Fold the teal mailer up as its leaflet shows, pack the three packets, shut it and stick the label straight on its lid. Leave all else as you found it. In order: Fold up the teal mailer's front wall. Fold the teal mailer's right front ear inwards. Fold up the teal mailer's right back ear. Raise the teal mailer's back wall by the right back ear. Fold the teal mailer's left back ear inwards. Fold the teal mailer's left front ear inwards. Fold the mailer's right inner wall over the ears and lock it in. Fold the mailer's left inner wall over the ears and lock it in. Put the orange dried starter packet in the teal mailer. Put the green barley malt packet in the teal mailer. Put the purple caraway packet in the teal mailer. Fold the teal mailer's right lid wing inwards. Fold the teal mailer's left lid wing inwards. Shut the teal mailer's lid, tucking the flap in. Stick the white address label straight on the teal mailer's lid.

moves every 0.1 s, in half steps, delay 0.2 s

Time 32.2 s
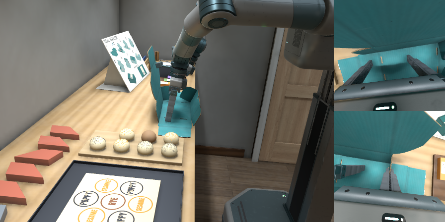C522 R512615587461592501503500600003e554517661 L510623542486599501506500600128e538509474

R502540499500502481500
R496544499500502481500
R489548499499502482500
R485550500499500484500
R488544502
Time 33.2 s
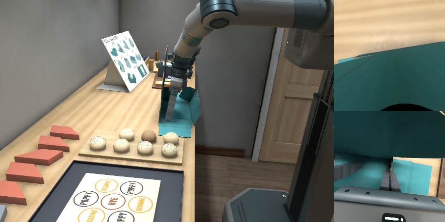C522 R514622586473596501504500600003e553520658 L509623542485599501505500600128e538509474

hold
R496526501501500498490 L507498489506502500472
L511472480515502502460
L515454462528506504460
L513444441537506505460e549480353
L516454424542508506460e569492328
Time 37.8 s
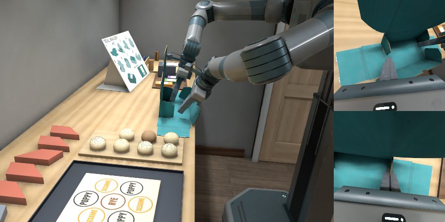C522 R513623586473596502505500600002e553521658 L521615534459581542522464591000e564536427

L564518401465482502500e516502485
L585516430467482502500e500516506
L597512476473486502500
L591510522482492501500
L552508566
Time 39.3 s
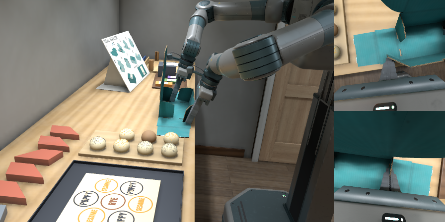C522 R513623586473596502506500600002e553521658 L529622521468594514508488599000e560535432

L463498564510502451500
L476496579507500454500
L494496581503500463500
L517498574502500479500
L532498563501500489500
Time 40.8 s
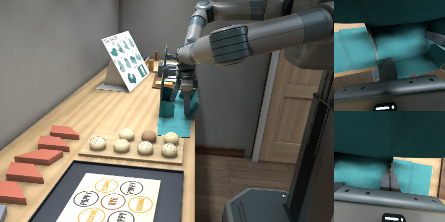C522 R513623586473596501505500600002e553521658 L529621544509597521502479598000e547532453

hold
L498502499
L476502482
L455502462
L452498431497500505500
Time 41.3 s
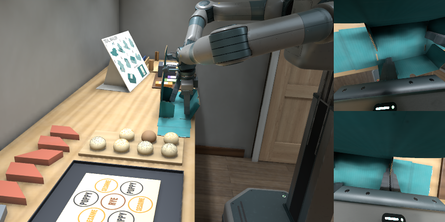C522 R513623586473596501505500600002e553521658 L529621544509597521502479598000e547532453

L469496411495500512500
L508486412492498523500
L547478429489498533500
L581472456486496538500
L599470480485496540500e512486478
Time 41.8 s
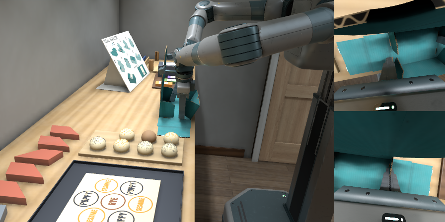C522 R513623586473596501505500600002e553521658 L524620529501598518503482598000e551530443

L604468497485496540500e497504505
L596468514485498540500e477518542
L562470544485498540500
L515472569486496538500
L458478567490496528500
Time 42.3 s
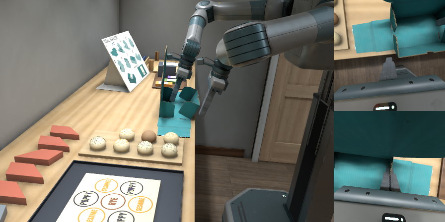C522 R513623586473596501505500600002e553521658 L544614526471595507505494600000e554529438

L422484545e473486554
L431492519
L462492505
L495470497
L506444494
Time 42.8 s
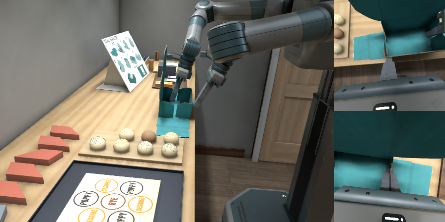C522 R513623586473596501505500600002e553520658 L536610536457590501503500600000e546530455

L488434489
L458442486501502502524e505446475
L422466484
L404488486500500500500
L424500490
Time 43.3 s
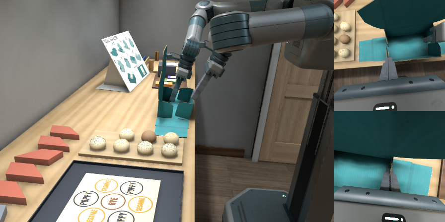C522 R513623586473596502505500600002e553520658 L532600534456590502504500600016e546523452

hold
hold
L498498501
hold
hold
hold
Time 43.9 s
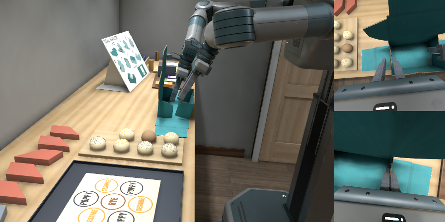C522 R513623586473596502505500600002e553520658 L520599532456590502504500600024e547520449

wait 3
L501500502
hold
L501500502
L501500502
hold
hold
L486540502500504500506
L474578504501506502500e502546508
L470596503e503556510
L471582502e503548510
L484550501500502500500
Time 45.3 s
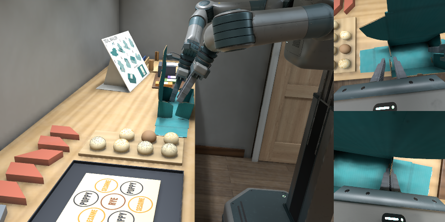C522 R513623586473596502505500600002e553520658 L518605533456590502505500600030e547523449

L492524502
hold
L501500502500500500482
hold
hold
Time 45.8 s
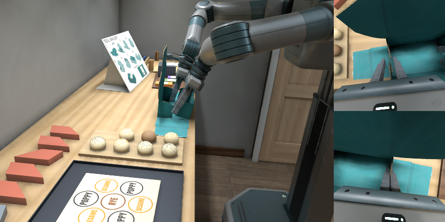C522 R513623586473596501505500600002e553520658 L515616533456590503507500600030e547529451

hold
hold
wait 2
L500500500500500500496
hold
L499500498500500500497
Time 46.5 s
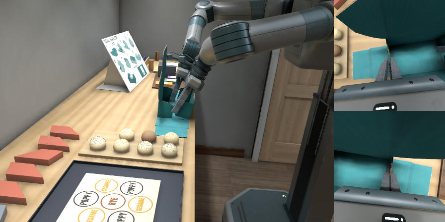C522 R513623586473596501505500600002e553520658 L515616533456590503507500600010e547529451

hold
L498504499499500498500
L495518497498500486500
L491534499498498473500
L489546499497498461500
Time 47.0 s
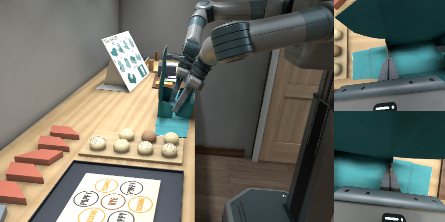C522 R513623586473596501505500600002e553520658 L515616534456590503507500600003e547529451

L489556497498498459500
L491564499499500469500
L495566497e497526518
L499558496e500526513
L501544498501500498504
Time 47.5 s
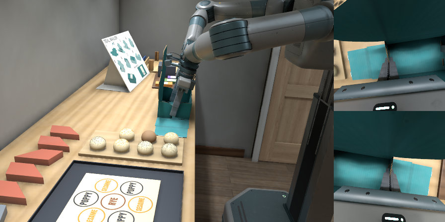C522 R513623586473596501505500600002e553521658 L513621534478597502507500600004e546528454

hold
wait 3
R504508501501500496520 L505532496499500498490
R504490501
R508460500e499466502
R507426496499500498500
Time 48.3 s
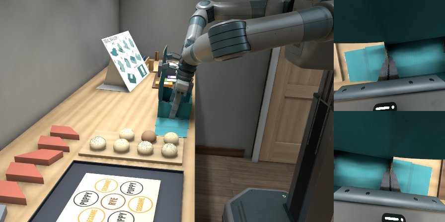C522 R513623586473596501505500600006e553521658 L513623534479598502507500600003e545529455

R510400499496500495500
R516392504492500488500
R517396522489502485500
R520414546490502482500
R522450579496500480500
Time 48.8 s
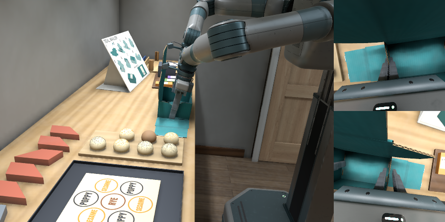C522 R515608586477597499505502600022e554510661 L513623534479598502506500600003e545529455

R521488602502496480496
R516518614507494481500e542500562
R509534619509494483490
R505544618511494482500
R502550616513494481494
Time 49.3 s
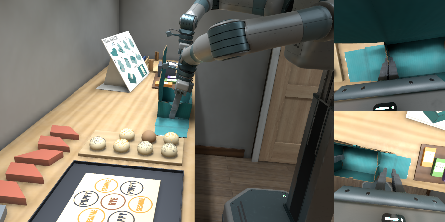C522 R520598603490599497504504600018e563504676 L513623534479598502506500600003e545529455

R502558608513494481500
R500564594512494484500
R500570561509494489500
R499568532506496494500e490532488
R500548508503498497500
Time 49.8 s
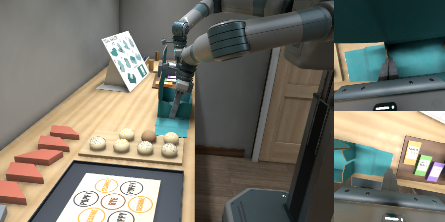C522 R521610627504600504499496600000e569509683 L513623534479598502506500600003e545529455

hold
R499506498
hold
hold
hold
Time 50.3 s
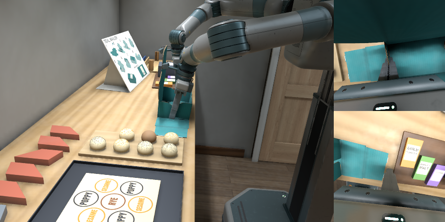C522 R521619631507600507497493600000e568514682 L513623534479598502506500600003e545529455

R499500498
R499500496
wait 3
R498514499
R498528499
R498534499
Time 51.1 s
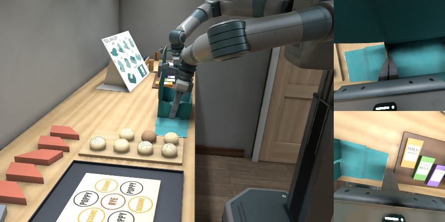C522 R521619631506600507497493600000e567514682 L513623534479598502506500600003e545529455

R499530498
R499520490
R499510482
R498504480
R499502484499500502500
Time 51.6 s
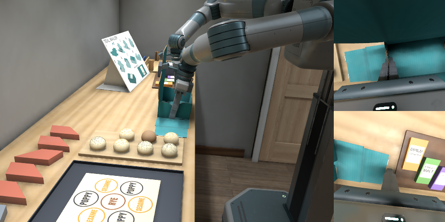C522 R520624631507600507497493600000e567517681 L513623534479598502506500600003e545529455

R499498490495500512500
R499490490489500524500
R500482487480502529500
R502474485471506528500
R502468479462508520500
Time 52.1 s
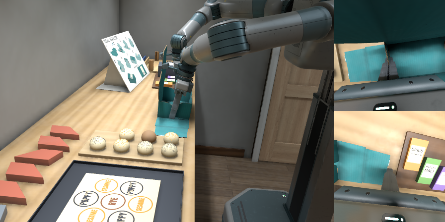C522 R520624629503600507498493600000e568517682 L513623534479598501507500600003e545529455

R500466473458508513500e565502562
R498464467454504508500e557508549
R498468459451498505500e550512541
R496476447451494505500
R497488436451492503500
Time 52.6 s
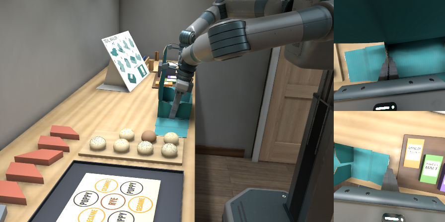C522 R520618627486597482504519598000e582517696 L513623534479598501507500600003e546529455

R496500426451492503500
R494510439457494503500
R494528454470496503500
R495540462
R495518470
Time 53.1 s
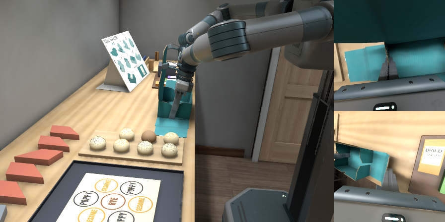C522 R519616616485585449499551586000e588524700 L513623534479598502507500600003e545529455

R497486470498500501514
R498462467501500502500
R495442458498498507540e491470499
R495442462500498513500 L504530501500500500500
R493450464499500517518
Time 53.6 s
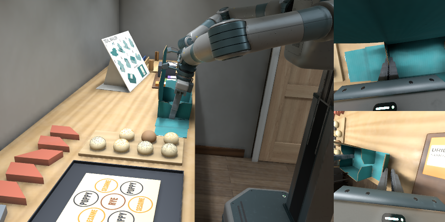C522 R519618614485582445499556583013e588527700 L513623534479598501507500600003e546529454

R493460456500500521500
R492470448500500521500
R493480456501498516500
hold
R499498490
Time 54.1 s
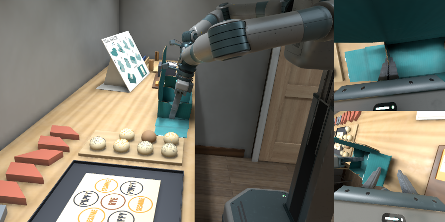C522 R517606603475579444491555583062e587522699 L513623534479598501506500600003e546529455

R499500496500500500500
hold
hold
hold
R493500462502500508500
R488498426502500514500
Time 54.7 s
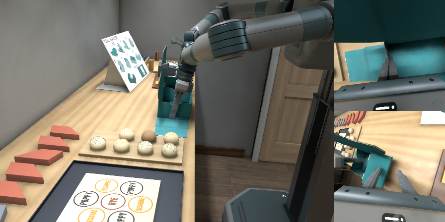C522 R517605600472578444488555583062e586522699 L512623534479598501506500600003e546529455

R485494398502500520500
R487492395503502522500
R491504421515506521500
R495516451527512519496
R497530478534518517500
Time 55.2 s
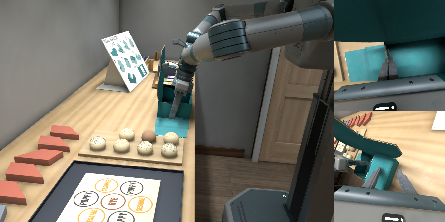C522 R514604587464576446483552584062e579526693 L512623534479598501506500600003e545529455

R501540491538522515493
R503550497538522515500e451542429
R506556498540522513496
R507554502539522511500
R507548504536524510497
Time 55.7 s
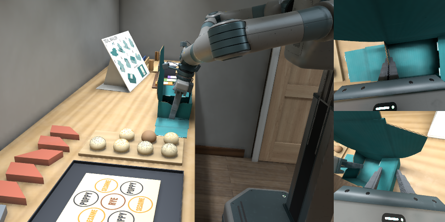C522 R514609581448580469489529595053e570535681 L512623534479598501506500600003e545529455

R509538508532522509500
R507530510528520508500
R505514517
R505506522509506503488
R502500520
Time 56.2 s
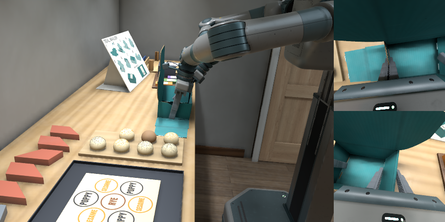C522 R516618581439580499504504600046e561543664 L512623534479598501506500600003e545529455

R501498518
R502498512
hold
hold
R501500502502500499465
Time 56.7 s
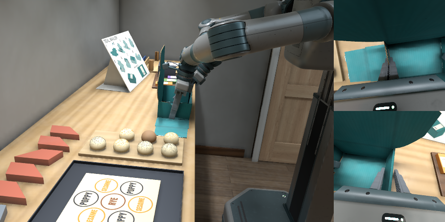C522 R516618585438579504507500600035e561543664 L512623534479598501506500600003e545529455

hold
hold
R498500499500500500500
R499502498
R499510498
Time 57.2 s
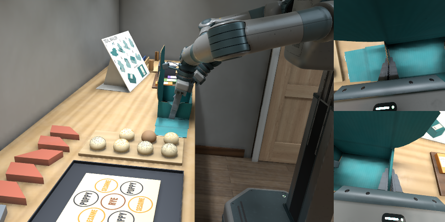C522 R517619586438579504507500600008e561543664 L512623534479598502506500600003e545529455

R499518498
R499528498
R499536498
R499538498
hold
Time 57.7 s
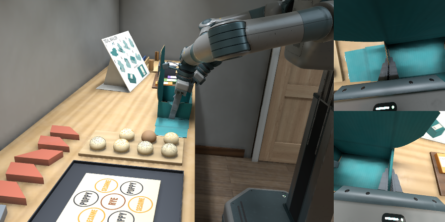C522 R516619586438578505507500600008e561544664 L512623534478598502506500600003e545529455

hold
R500538500 L504512499499500498524
L504490501
L506458498500500500500
R500538500 L510424497504502501500
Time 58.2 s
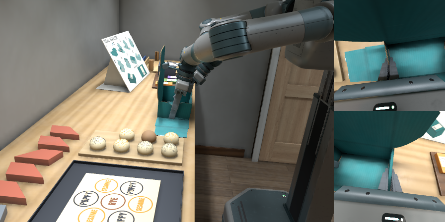C522 R516619586438578505507500600008e561544664 L512623534479598501506500600004e545529455

L516394499515504502500e517442445
L519386507528508502500e528448429
L511400536538510501500e526464442
L500426575542510502487
L487456613544510501500
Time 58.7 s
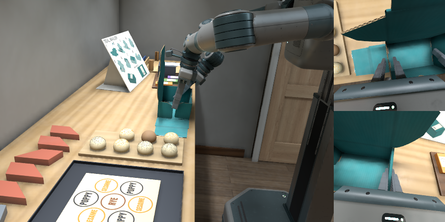C522 R516619586438578505507500600008e561544664 L515608534478597509509493599027e548521448

L480478632544510501486
L476490639545512503500e486546538
L476494641543510504500
L480502638535508504500
L485512630523506501500
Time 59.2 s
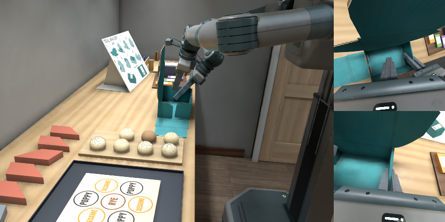C522 R516619586438578505507500600008e561544664 L514597553479590537515465592000e548525447

L493524613
L497532591
L501534556502500501500
L501536525e499522523
L499534504
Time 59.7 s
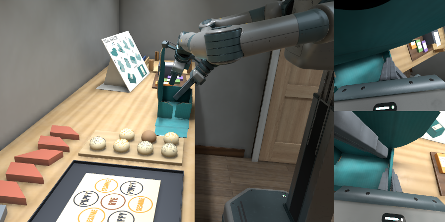C522 R516619586438578505507500600008e561544664 L511600582481581555521448583000e543534463

L498536499
R499540498 L497546497
L497556497
R499542498 L497556497
L498554499
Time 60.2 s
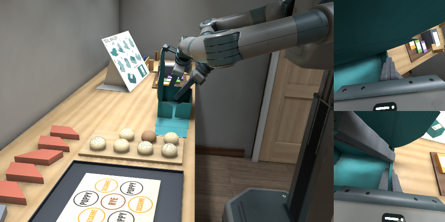C522 R516619586438578505507500600009e561544664 L511603586480579557521446582000e544537466

hold
hold
hold
R499538498
hold
